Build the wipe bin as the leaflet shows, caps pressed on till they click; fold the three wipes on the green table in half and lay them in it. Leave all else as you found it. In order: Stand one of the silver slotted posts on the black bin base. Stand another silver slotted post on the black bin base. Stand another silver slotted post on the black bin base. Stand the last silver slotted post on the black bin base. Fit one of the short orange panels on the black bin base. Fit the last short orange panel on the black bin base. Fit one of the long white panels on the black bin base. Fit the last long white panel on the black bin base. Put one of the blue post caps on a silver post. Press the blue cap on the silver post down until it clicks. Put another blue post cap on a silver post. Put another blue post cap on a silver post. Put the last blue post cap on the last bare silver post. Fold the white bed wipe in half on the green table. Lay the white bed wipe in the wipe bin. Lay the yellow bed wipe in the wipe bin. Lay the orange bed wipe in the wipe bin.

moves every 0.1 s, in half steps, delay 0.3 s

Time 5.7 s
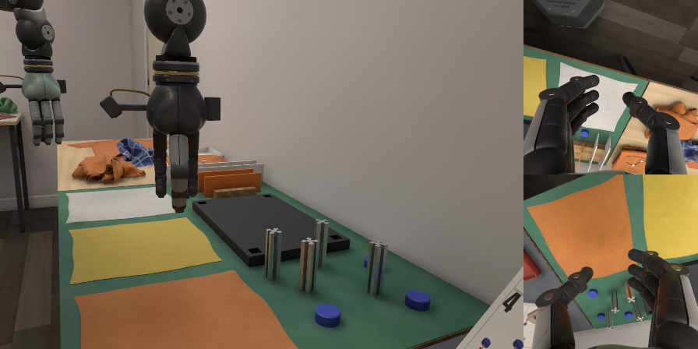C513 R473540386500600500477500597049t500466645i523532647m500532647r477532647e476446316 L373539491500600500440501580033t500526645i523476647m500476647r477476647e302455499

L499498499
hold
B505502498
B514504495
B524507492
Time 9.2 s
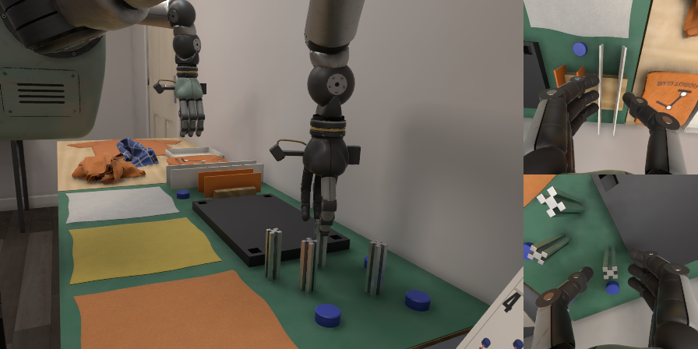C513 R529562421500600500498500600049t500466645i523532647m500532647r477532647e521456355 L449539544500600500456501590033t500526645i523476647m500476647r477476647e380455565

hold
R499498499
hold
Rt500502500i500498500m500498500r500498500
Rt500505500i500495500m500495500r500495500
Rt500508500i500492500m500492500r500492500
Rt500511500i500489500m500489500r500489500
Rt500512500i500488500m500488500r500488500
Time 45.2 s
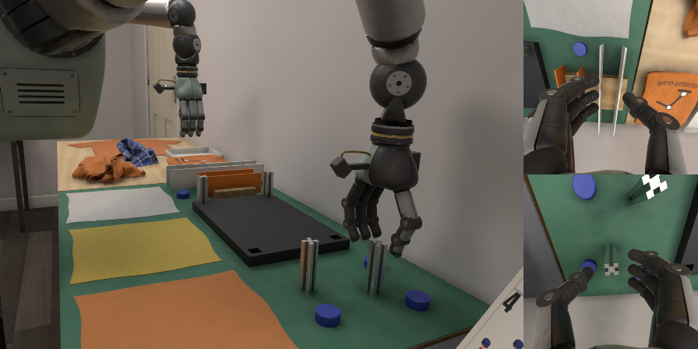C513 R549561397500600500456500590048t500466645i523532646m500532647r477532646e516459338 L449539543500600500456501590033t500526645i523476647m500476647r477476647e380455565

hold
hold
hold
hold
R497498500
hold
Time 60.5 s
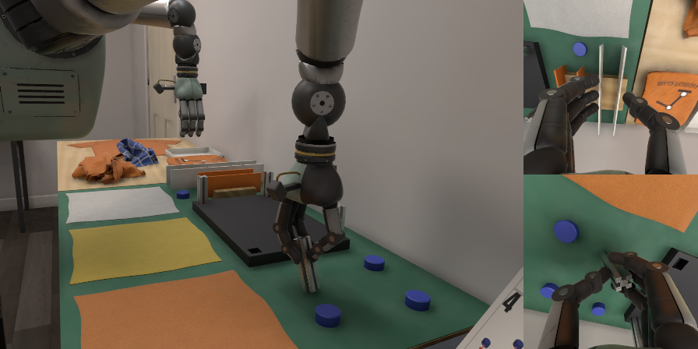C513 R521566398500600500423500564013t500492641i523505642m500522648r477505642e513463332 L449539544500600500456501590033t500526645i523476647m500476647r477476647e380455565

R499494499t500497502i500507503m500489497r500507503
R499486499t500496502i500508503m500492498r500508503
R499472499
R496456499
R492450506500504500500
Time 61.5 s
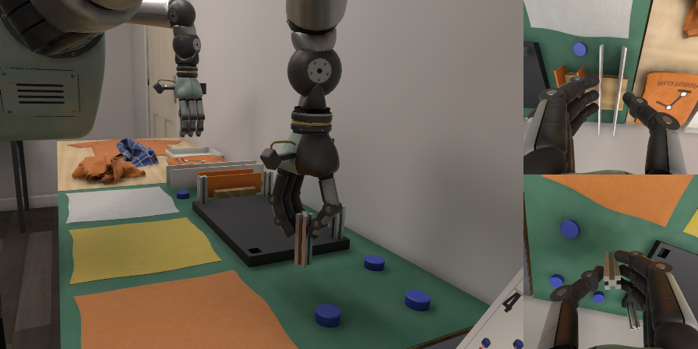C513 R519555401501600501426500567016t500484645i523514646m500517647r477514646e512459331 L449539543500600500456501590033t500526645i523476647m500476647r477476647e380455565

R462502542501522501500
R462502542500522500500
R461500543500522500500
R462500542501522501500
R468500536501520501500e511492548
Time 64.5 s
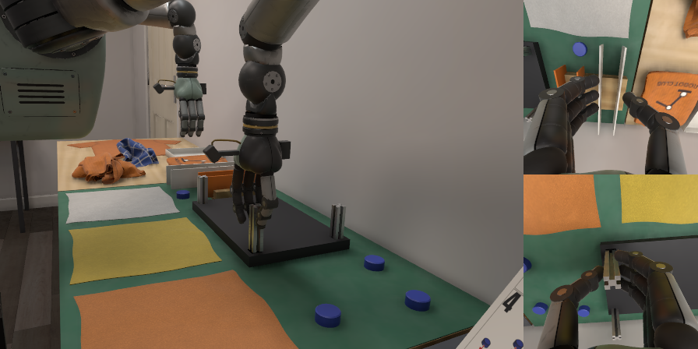C513 R501560421499600502456498590016t500484645i523514646m500517647r477514646e522456357 L449539544500600499456501590033t500526645i523476647m500476647r477476647e380455565

R500502497
R499502499
R499504499
R499504499
R499504499
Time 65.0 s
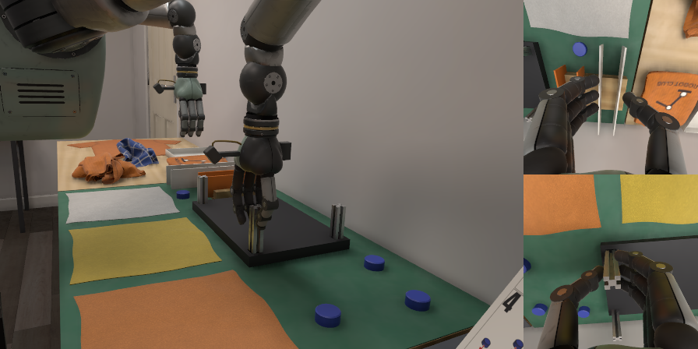C513 R501560421499600502456497590016t500484645i523514646m500517647r477514646e521457356 L449539544500600499456501590033t500526645i523476647m500476647r477476647e380455565

R499506499
R499508499
R499508499
R500506500
R500506500
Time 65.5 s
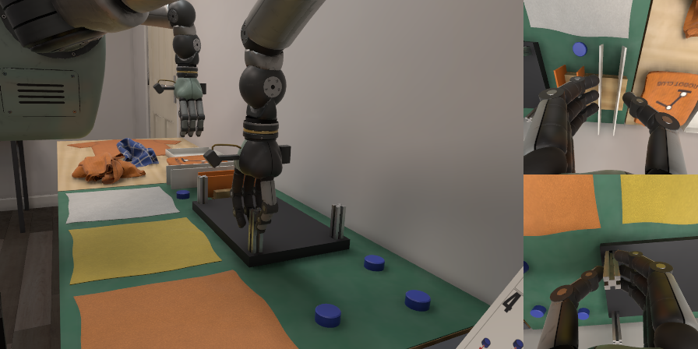C513 R501562421499600502456498590016t500484645i523514646m500517647r477514646e522458357 L449539544500600500456501590033t500526645i523476647m500476647r477476647e380455565

R499508499
R499506499
R500504497
R500504497
hold
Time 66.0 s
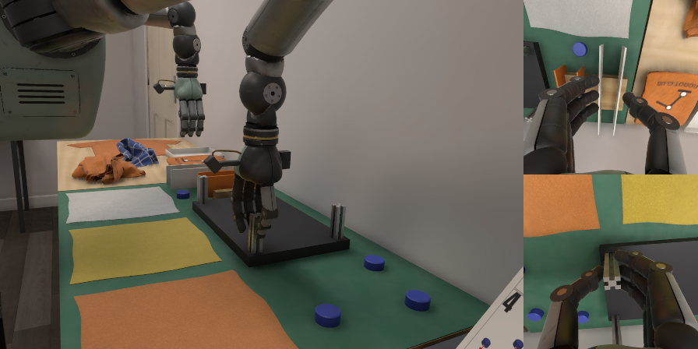C513 R501565421499600502456497590016t500484645i523514646m500517647r477514646e522459357 L449539544500600500456501590033t500526645i523476647m500476647r477476647e380455565

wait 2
Rt500501499m500498499
Rt500499500m500499500
Rm500501500
Rt500499500i500501500r500501500
Rt500499500i500502500m500501500r500502500
Rt500498500i500503500m500501500r500503500
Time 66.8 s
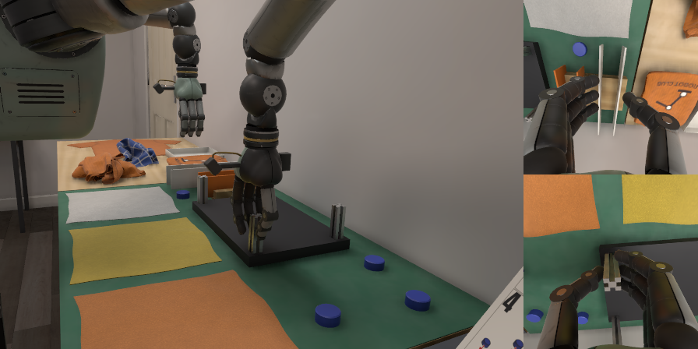C513 R501565421499600503456497590017t500483645i523514646m500517647r477514646e523460357 L449539544500600499456501590033t500526645i523476647m500476647r477476647e380455565

Rt500495500i500506500m500505500r500506500
Rt500492500i500509501m500508500r500509501
Rt500489500i500511501m500510500r500511501
Rt500488499i500512500m500510499r500512500
Rt500490500i500509500r500509500
Ri500506500r500506500
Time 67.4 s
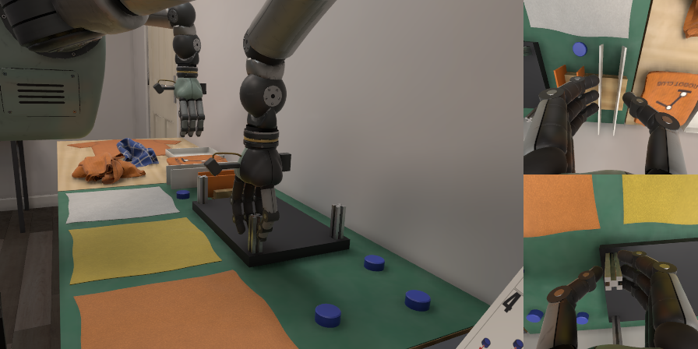C513 R501565421499600502456497590026t500479645i523520646m500523647r477520646e523460357 L449539544500600500456501590033t500526645i523476647m500476647r477476647e380455565

hold
hold
hold
hold
R499490499t500497500i500503500m500503501r500503500 L504500493t500496500i500503500m500503500r500504500
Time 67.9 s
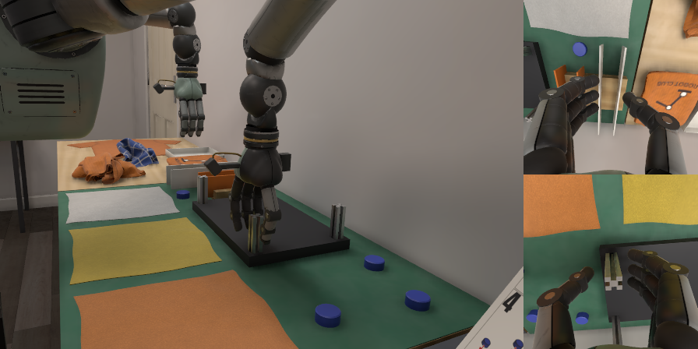C513 R501565421499600502456497590048t500466645i523532647m500532646r477532647e523460357 L449539544500600499456501590033t500526645i523476647m500476647r477476647e380455565

R497478497t500495500i500506500m500505501r500506500 L512504487t500496499i500502500m500502500r500502500
R497460497t500495500m500505500e490470496 L523508478t500486495i500507498m500507498r500507498
R500444497 L531510469t500498500i500502500m500502500r500502500
R501436493 L535514464t500494498i500503499m500503499r500504499
R502442483500498500500 L538514464t500487495i500508498m500508498r500508498
R504456474499486499500 L538514464t500502501i500499500m500499500r500499500
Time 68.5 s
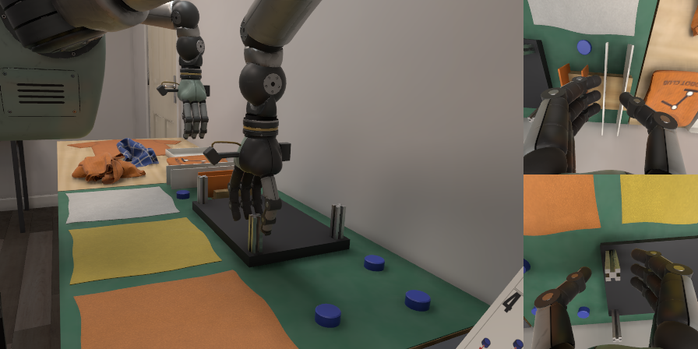C513 R501559421499600503456497590057t500462645i523537647m500537647r477537647e522457356 L453541540500600500456500590022t500519643i523480646m500480646r477480646e384454565

R507474463499472499500 L538514464t500506503i500498501m500498501r500497501
R508488456499468499500 L537512466e556486486
R512494448499466499500 L538512464r500498501
R513496444499466499500 L537514466
R513498444499466499500e475512445 L537516466500498500500
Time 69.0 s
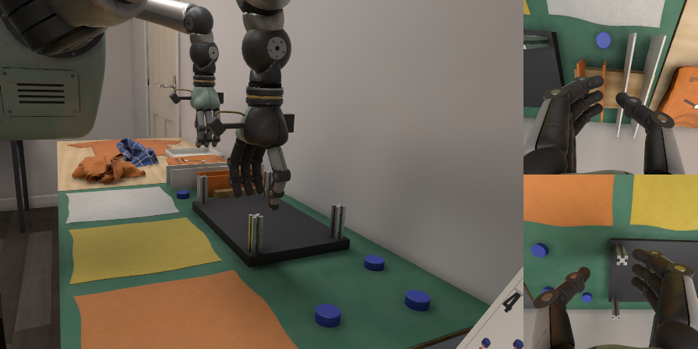C513 R502548415500600502444498583059t500461645i523538647m500538647r477538647e517450347 L463545531500600500456500590020t500518644i523481646m500481646r477481646e399450563

R513498447499466499500e473512446 L535518467
R513498447499466499500 L534522469
R511498446499466499500 L526532475
R510496447499464499500 L518540484
R510496447497464497500 L508546491
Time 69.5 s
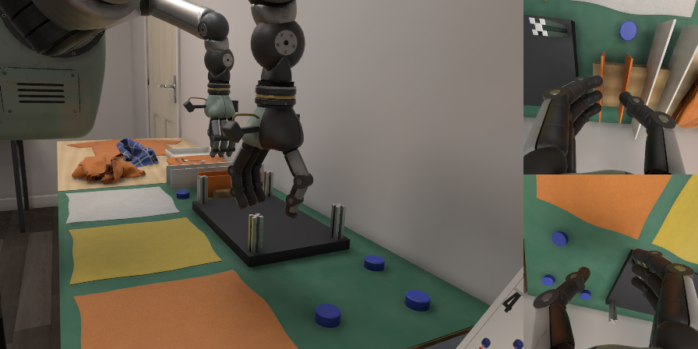C513 R506547400500600502421499561059t500461645i523538647m500538647r477538647e510454331 L474550522499600500455500590023t500521645i523480646m500480646r477480647e415448559

R510496447497466497500 L503550497
R510498447499466499500e464516459 L497552500e518526498
R510498450499468499500e461500465 L497548500
R508496461499476499500e472496480 L497536500
R505498477499486499500e485496492 L497522500
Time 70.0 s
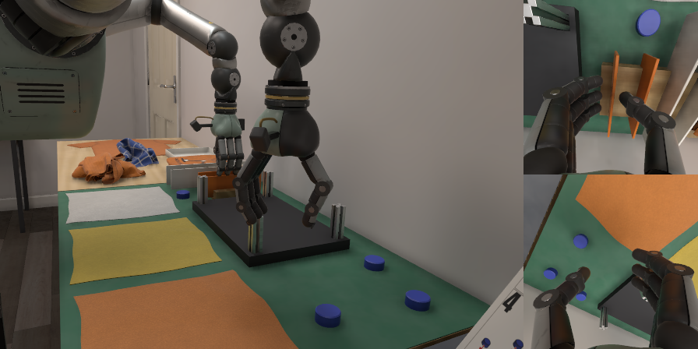C513 R510547386500600501405500532059t500461645i523538647m500538647r477538647e501462316 L477562519499600500455500590023t500521645i523480646m500480646r477480647e424454557

R501498490499494499500e494494497 L499510501
R500498497499498499500 L499502501
R497498500
hold
hold
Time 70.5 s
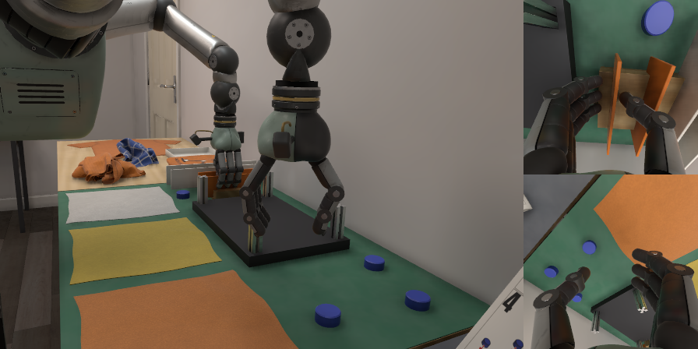C513 R511546378501600500401500516059t500461645i523538647m500538647r477538647e493463309 L477569519500600500455500590023t500521645i523480646m500480646r477480647e427458557

hold
hold
R496498502
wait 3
L497498503t500496500i500503500m500503500r500503500
L496498504t500495500i500504500m500504500r500505500e496510504
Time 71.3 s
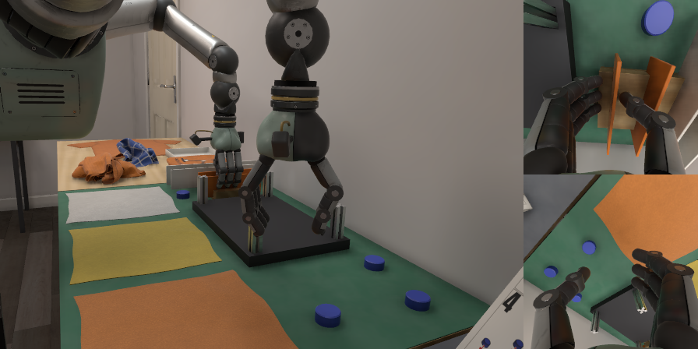C513 R511546379501600500401501516059t500461645i523538647m500538647r477538647e494462310 L477569519500600500455500590023t500521645i523480646m500480646r477480647e427458557

L496498504t500495500r500505500e496510504
Lt500495500i500504500m500504500r500505500e501508501
L497500500t500495500i500504500m500504500r500505500
Lt500495500i500504500m500504500r500505500
Lt500495500i500504500m500504500r500505500
Lt500495500i500504500m500504500r500505500
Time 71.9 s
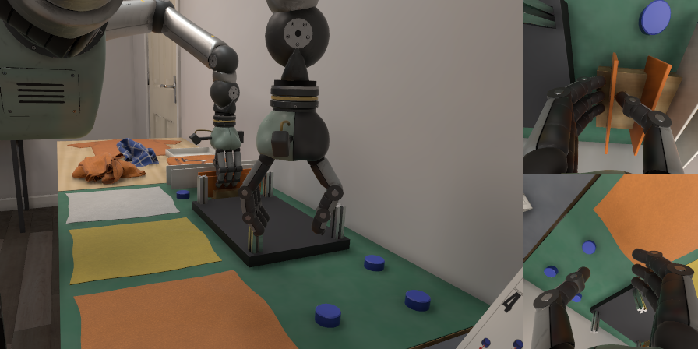C513 R511546379501600500401501516059t500461645i523538647m500538647r477538647e494462310 L477569520500600500456500590013t500516645i523485646m500485646r477486647e426460558

Lt500495500i500504500m500504500r500505500
Lt500499500i500504501m500504501r500501500
Li500504500m500504500
Lt500498499i500501500m500501500r500502499
Lt500485493i500505497m500505497r500508497
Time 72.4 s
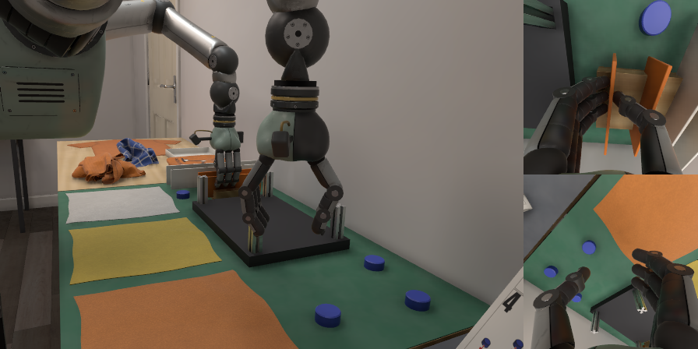C513 R511546379501600500401501516059t500461645i523538647m500538647r477538647e494462310 L477569520500600500456500590003t500510646i523490646m500490646r477491647e426460558

Lt500474485i500511494m500511494r500514493
Lt500467479i500516492m500516492r500519491
Lt500469480i500516492m500516492
L497496500
L497490500m500516492
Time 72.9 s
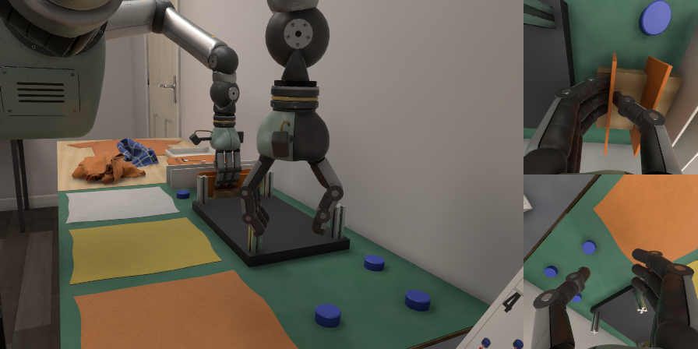C513 R511546379501600500401501516059t500461645i523538647m500538647r477538647e494462310 L477569520500600500456500590000t500508645i523492646m500492646r477492647e426460558

L497482500r500519491
L497466500
L497452500
L500446500
L499446499
L499446499e491470492
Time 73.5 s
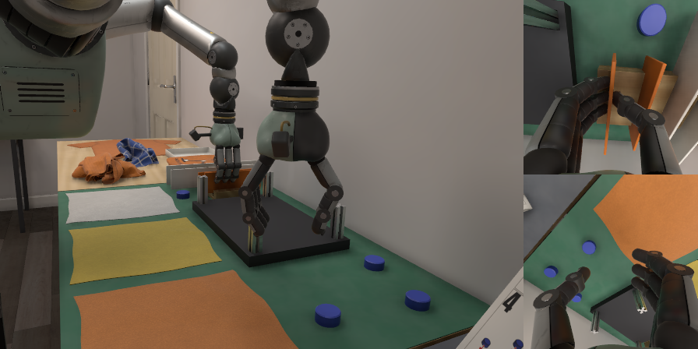C513 R511546379501600500401501516059t500461645i523538647m500538647r477538647e494462310 L477565520500600500456500590000t500508644i523492646m500492646r477492647e424458558

L497448500e490466491
L500450492e495472490
L500454482
L500468467
L502482456500502500500
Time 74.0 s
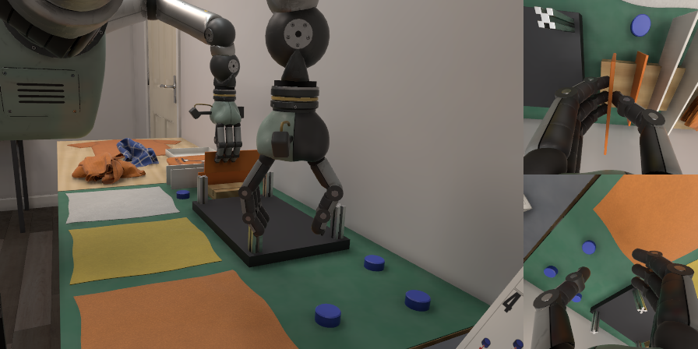C513 R511547379501600500401501516059t500461645i523538647m500538647r477538647e494462310 L477551520500600500456500590000t500508644i523492646m500492646r477492647e420450557

L503494449
L504500447
L504502447
L502500450
L501500463
